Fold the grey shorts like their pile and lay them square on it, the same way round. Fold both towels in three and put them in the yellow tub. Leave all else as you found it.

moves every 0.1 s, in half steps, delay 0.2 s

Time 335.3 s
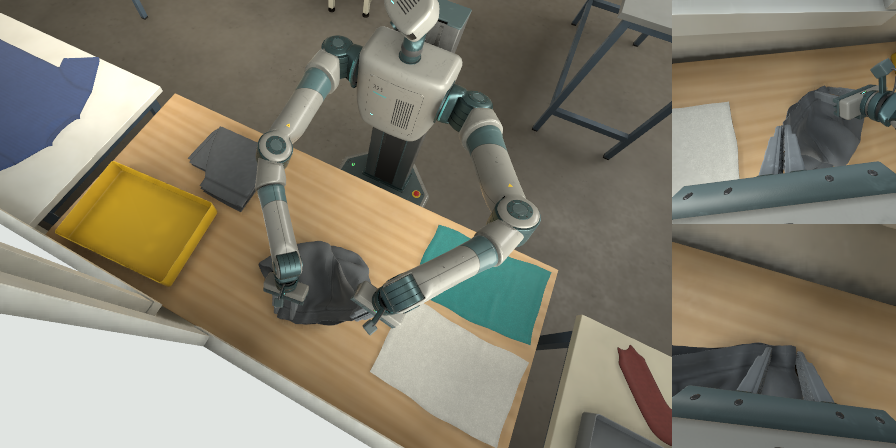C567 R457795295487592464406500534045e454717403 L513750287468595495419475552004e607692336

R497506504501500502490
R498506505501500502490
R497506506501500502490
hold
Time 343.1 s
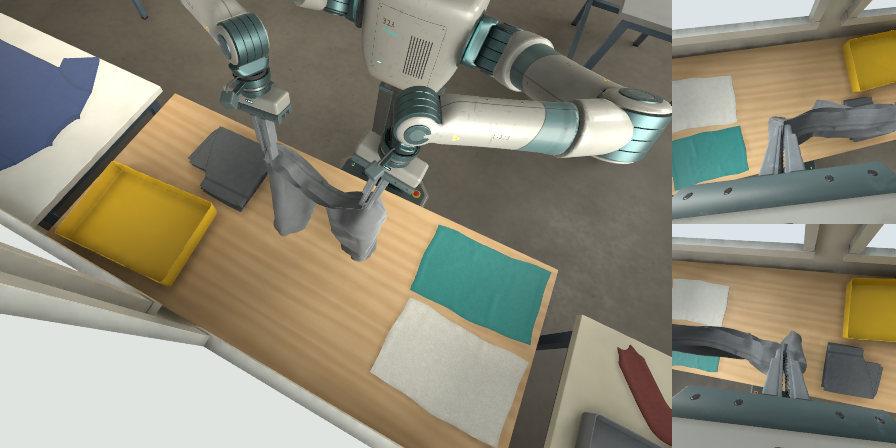C567 R460671369503597478413513547005e414611457 L515671338480598492415486551004e614610344

R502480504 L502480504
hold
hold
hold
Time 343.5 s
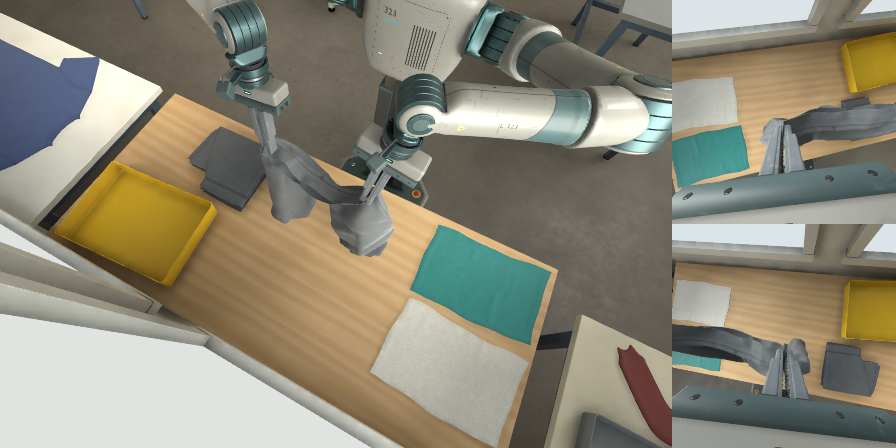C567 R460668369503597478413513547005e414607457 L515668338480598492415486551004e614605344

hold
hold
hold
hold
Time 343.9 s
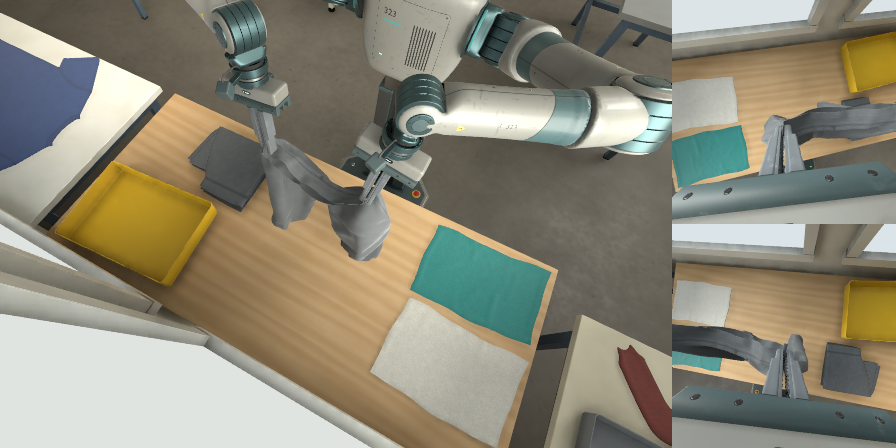C567 R460667369503597478413513547005e414607457 L515668338480598492415486551004e614605344

L503496501
hold
hold
hold
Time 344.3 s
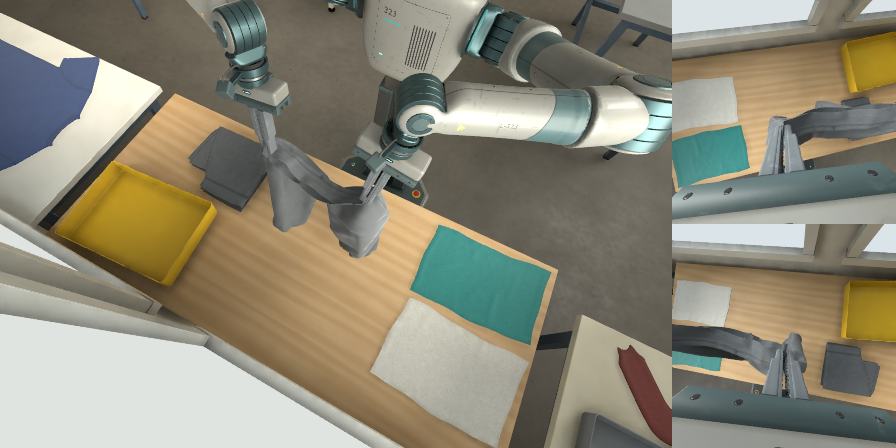C567 R460667369503597478413513547005e414607457 L515667338480598492415486551004e614605344

hold
hold
hold
hold
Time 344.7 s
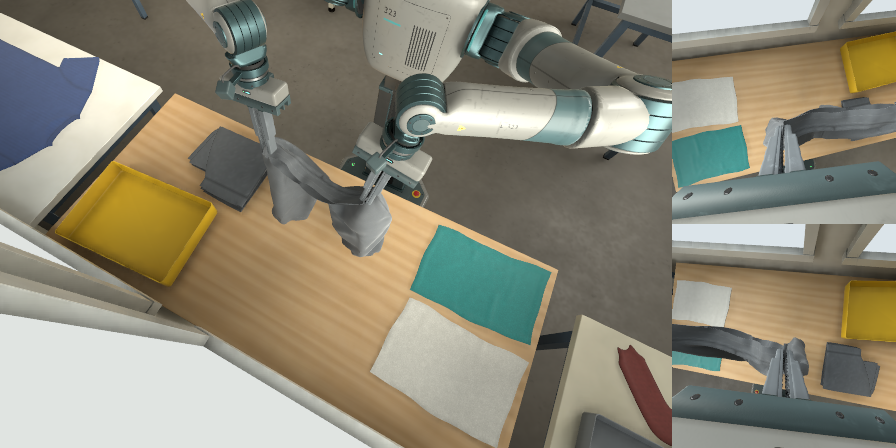C567 R460667369503597478413513547005e414607457 L515667338480598492415486551004e614605344

hold
hold
hold
hold
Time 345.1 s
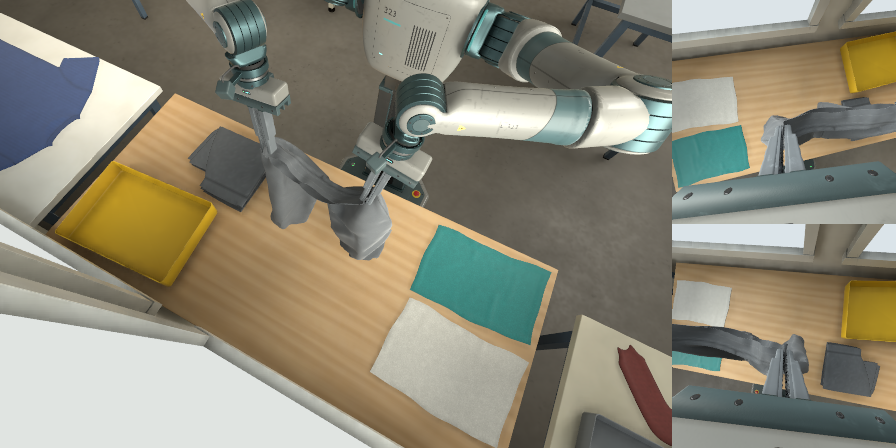C567 R460667369503597478413513547005e414607457 L515667338480598492415486551004e614605344

hold
hold
hold
hold
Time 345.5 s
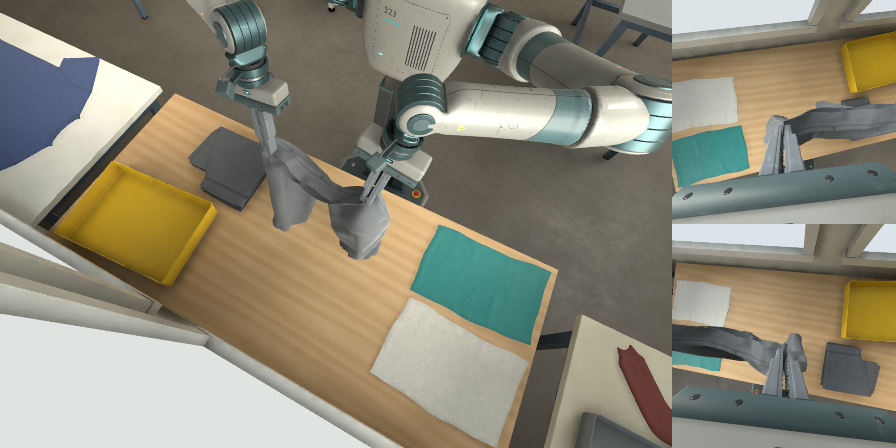C567 R460667369503597478413513547005e414607457 L515667338480598492415486551004e614605344

hold
hold
hold
hold
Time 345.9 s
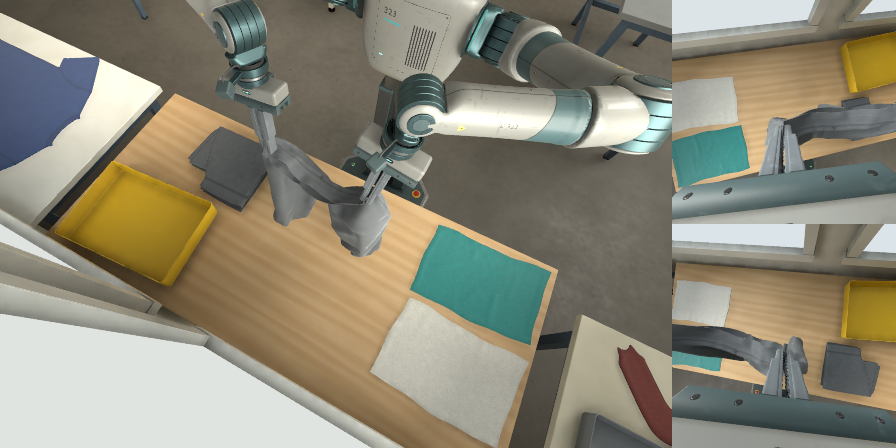C567 R460667369503597478413513547005e414607457 L515667338480598492415486551004e614605344

hold
hold
hold
hold
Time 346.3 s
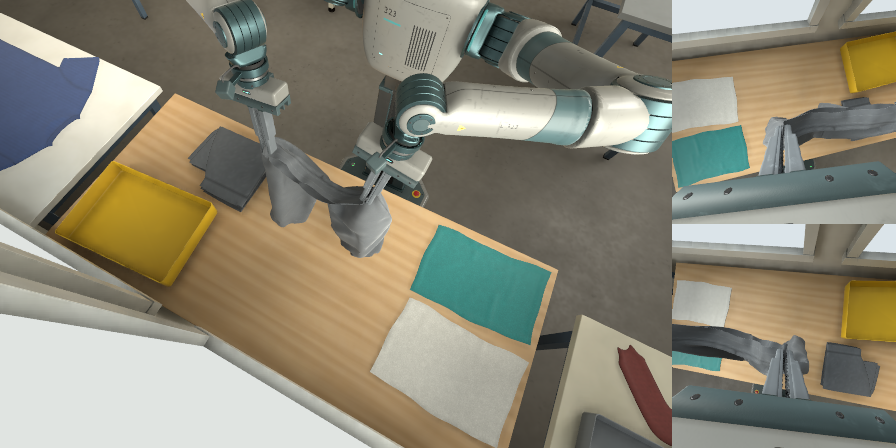C567 R460667369503597478413513547005e414607457 L515667338480598492415486551004e614605344

hold
hold
hold
hold
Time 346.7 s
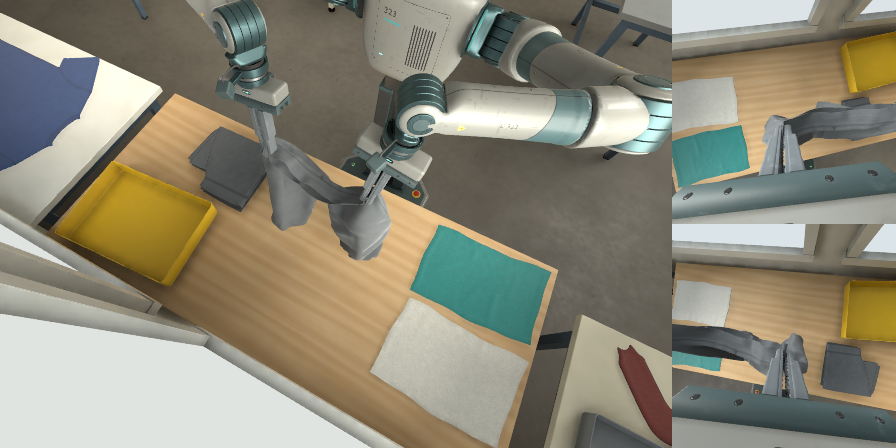C567 R460667369503597478413513547005e414607457 L515667338480598492415486551004e614605344

hold
hold
hold
hold
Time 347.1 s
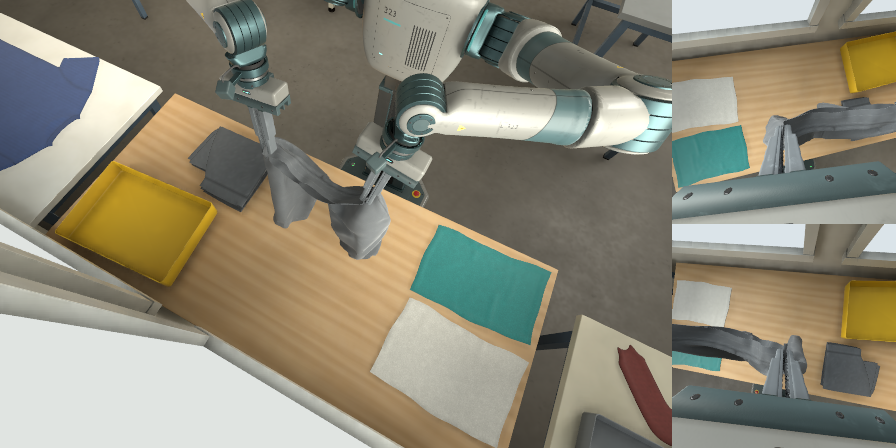C567 R460667369503597478413513547005e414607457 L515667338480598492415486551004e614605344

hold
hold
hold
hold
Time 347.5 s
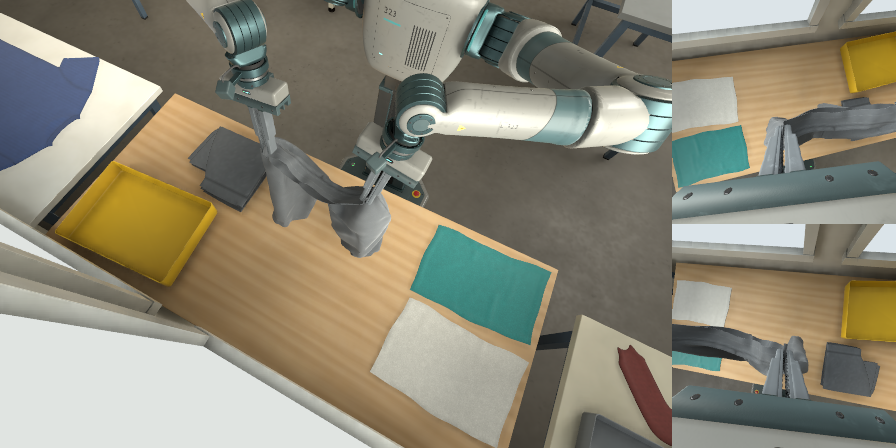C567 R460667369503597478413513547005e414607457 L515667338480598492415486551004e614605344

hold
hold
hold
hold
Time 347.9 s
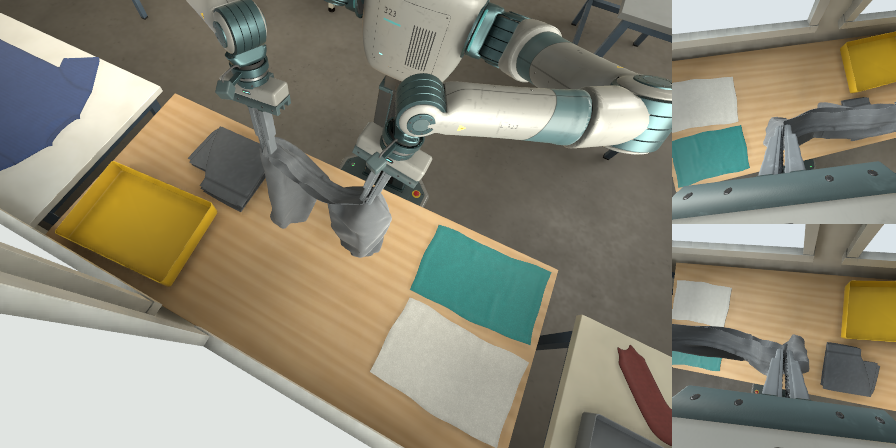C567 R460667369503597478413513547005e414607457 L515667338480598492415486551004e614605344

hold
hold
hold
hold
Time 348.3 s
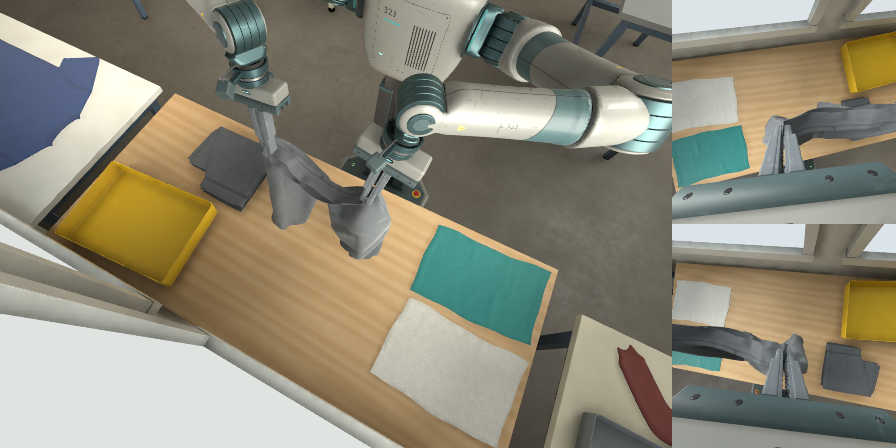C567 R460667369503597478413513547005e414607457 L515667338480598492415486551004e614605344

hold
hold
hold
hold
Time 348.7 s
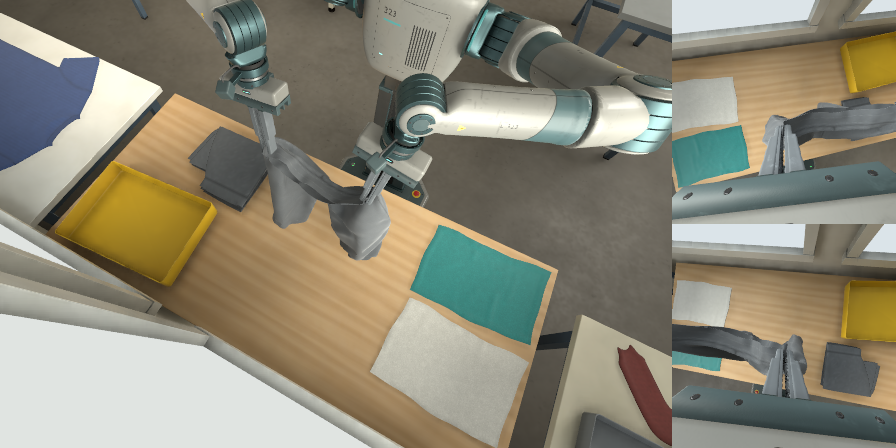C567 R460667369503597478413513547005e414607457 L515667338480598492415486551004e614605344

hold
hold
hold
hold
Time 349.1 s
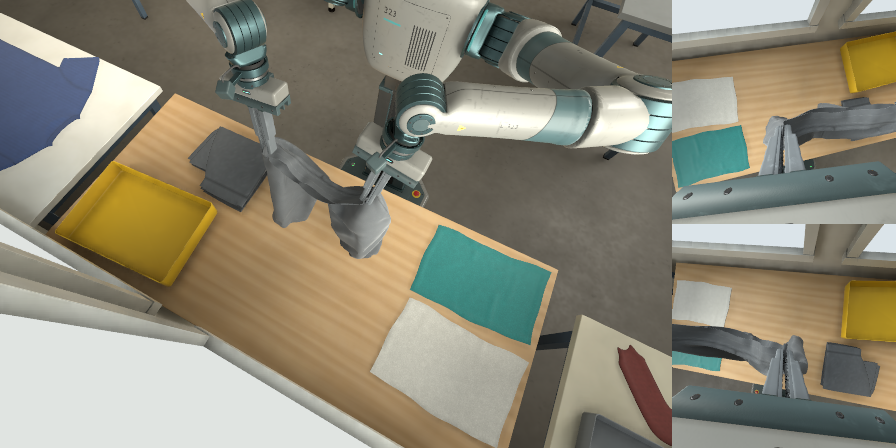C567 R460667369503597478413513547005e414607457 L515667338480598492415486551004e614605344

hold
hold
hold
hold
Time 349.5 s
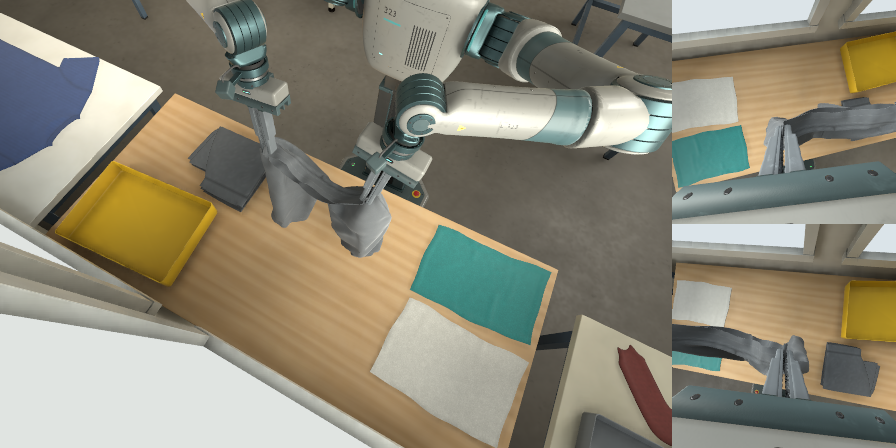C567 R460667369503597478413513547005e414607457 L515667338480598492415486551004e614605344

hold
hold
hold
hold
hold
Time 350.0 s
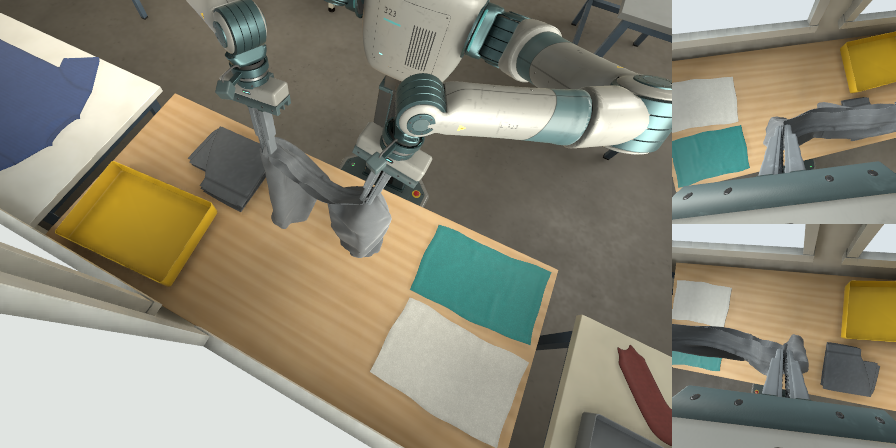C567 R460667369503597478413513547005e414607457 L515667338480598492415486551004e614605344

hold
hold
hold
hold
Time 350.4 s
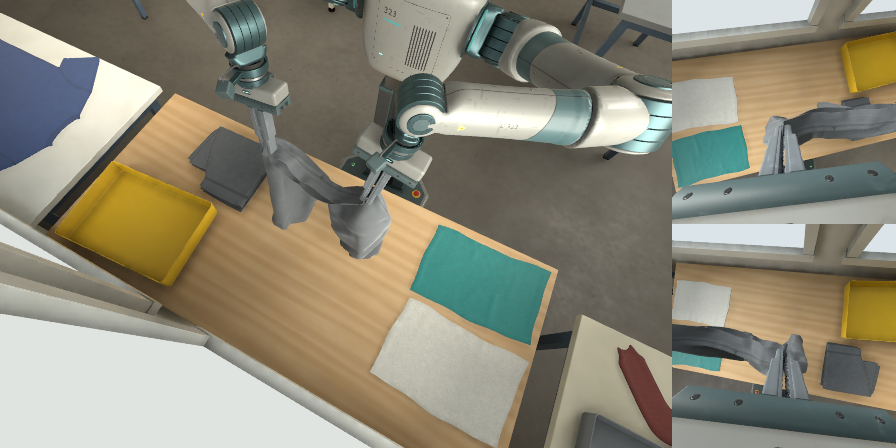C567 R460667369503597478413513547005e414607457 L515667338480598492415486551004e614605344

hold
hold
hold
hold
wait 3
